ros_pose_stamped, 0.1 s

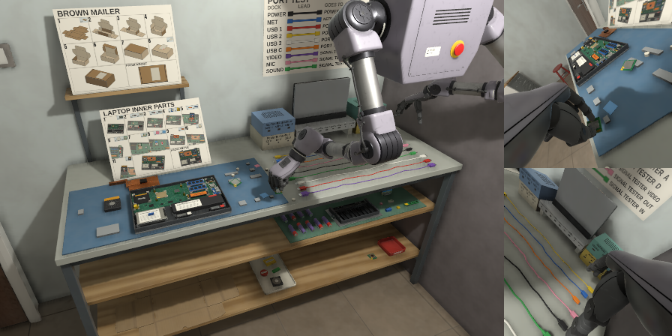R 320 -370 173, 0 0 -100, 97 25 0, 96, tips 15 -12 123, 26 105 124, 5 106 125, -16 106 122, -40 102 103. L 160 361 61, 0 0 -100, -1 -100 0, 0, tips 14 -38 124, 22 -61 126, 5 -45 63, -12 -43 56, -28 -39 52. Base. Camera -831 858 814, 80 -31 -52, -36 -93 0
right_pose: {position: {x: 0.3198, y: -0.3703, z: 0.1726}, orientation: {x: 0.614, y: 0.789, z: 0.001, w: 0.000}}
right_gripper: {position: 0.0960}
right_thumb: {thumb_x: 0.0150, thumb_y: -0.0120, thumb_z: 0.1231}
right_index: {index_x: 0.0259, index_y: 0.1055, index_z: 0.1244}
right_middle: {middle_x: 0.0050, middle_y: 0.1063, middle_z: 0.1253}
right_ring: {ring_x: -0.0161, ring_y: 0.1062, ring_z: 0.1217}
right_little: {little_x: -0.0397, little_y: 0.1020, little_z: 0.1032}
left_pose: {position: {x: 0.1599, y: 0.3609, z: 0.0611}, orientation: {x: 1.000, y: -0.004, z: 0.001, w: 0.002}}
left_gripper: {position: 0.0000}
left_thumb: {thumb_x: 0.0139, thumb_y: -0.0377, thumb_z: 0.1243}
left_index: {index_x: 0.0216, index_y: -0.0606, index_z: 0.1257}
left_middle: {middle_x: 0.0050, middle_y: -0.0447, middle_z: 0.0629}
left_ring: {ring_x: -0.0118, ring_y: -0.0427, ring_z: 0.0557}
left_little: {little_x: -0.0275, little_y: -0.0392, little_z: 0.0518}
base: {forward: 0.0000, left: 0.0000, turn_left: 0.000}

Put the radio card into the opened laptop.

right_pose: {position: {x: 0.3199, y: -0.3701, z: 0.1726}, orientation: {x: 0.614, y: 0.789, z: 0.001, w: 0.000}}
right_thumb: {thumb_x: 0.0150, thumb_y: -0.0119, thumb_z: 0.1231}
right_index: {index_x: 0.0259, index_y: 0.1054, index_z: 0.1244}
right_middle: {middle_x: 0.0050, middle_y: 0.1062, middle_z: 0.1253}
right_ring: {ring_x: -0.0161, ring_y: 0.1062, ring_z: 0.1218}
left_pose: {position: {x: 0.1797, y: 0.3812, z: 0.0611}, orientation: {x: 0.998, y: -0.066, z: 0.005, w: 0.002}}
left_thumb: {thumb_x: 0.0163, thumb_y: -0.0515, thumb_z: 0.1192}
left_index: {index_x: 0.0206, index_y: -0.0477, index_z: 0.1211}
left_middle: {middle_x: 0.0050, middle_y: -0.0445, middle_z: 0.0629}
left_ring: {ring_x: -0.0116, ring_y: -0.0426, ring_z: 0.0556}
left_little: {little_x: -0.0273, little_y: -0.0391, little_z: 0.0519}
